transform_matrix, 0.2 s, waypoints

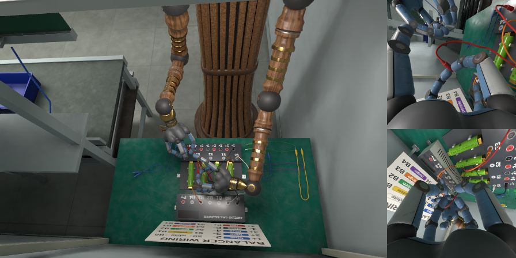R 567 -243 273, 58 29 -76, -34 94 10, 34, tips 0 -27 179, 27 0 179, 0 27 178, -27 0 179. L 671 -177 255, -26 -94 -20, -78 33 -53, 4, tips 0 12 161, 116 0 177, 0 -12 161, -116 0 176. Base. Camera 934 -63 1466, -39 -11 -92, -4 99 -10
right matrix: -0.739 -0.338 0.582 0.567 -0.197 0.936 0.292 -0.243 -0.644 0.101 -0.758 0.273; gripper: 0.034; thumb: 0.000 -0.027 0.179; index: 0.027 0.000 0.179; middle: 0.000 0.027 0.178; ring: -0.027 0.000 0.179
left matrix: -0.570 -0.780 -0.256 0.671 -0.022 0.326 -0.945 -0.177 0.821 -0.533 -0.204 0.255; gripper: 0.004; thumb: 0.000 0.012 0.161; index: 0.116 0.000 0.177; middle: 0.000 -0.012 0.161; ring: -0.116 0.000 0.176
base: 0.000 0.000 0.000

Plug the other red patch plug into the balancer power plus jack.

right matrix: -0.570 -0.533 0.625 0.616 -0.352 0.846 0.401 -0.221 -0.742 0.009 -0.670 0.303; thumb: 0.000 -0.026 0.179; middle: 0.000 0.027 0.179
left matrix: -0.572 -0.781 -0.252 0.671 -0.036 0.330 -0.943 -0.177 0.820 -0.530 -0.217 0.254; gripper: 0.000; thumb: 0.000 0.002 0.153; middle: 0.000 0.004 0.148; ring: -0.115 0.000 0.177
